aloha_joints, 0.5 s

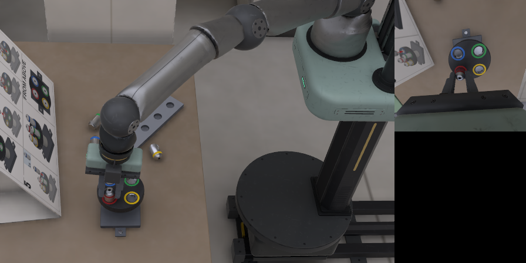R joints -32 76 33 27 -33 74 -41, 637 476 102, 9 8 -99, -99 6 -9, 23. Torso joints 585. Camera 614 1301 1273, -11 -64 -76, -99 7 9
[-0.551, 1.327, 0.570, 0.464, -0.572, 1.299, -0.717, 0.21, 0.585]

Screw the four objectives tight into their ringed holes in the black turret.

[-0.575, 1.308, 0.428, 0.473, -0.429, 1.278, 0.431, 0.14, 0.585]
